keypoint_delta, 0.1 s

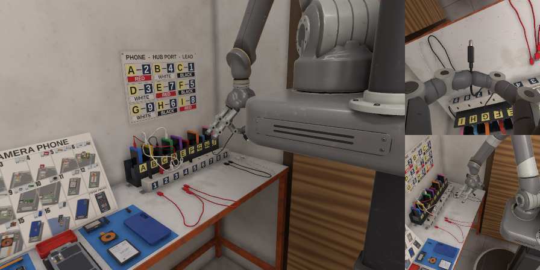R 141 260 937, 1 100 7, -94 4 -35, 0, tips 0 -12 158, 30 126 156, 0 6 161, -30 126 156. Base. Camera 1267, -1 27 96, 100 4 0

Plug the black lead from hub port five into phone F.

R500497497500501493490500494t500513492i500500500m500479485r500500500 B500500500
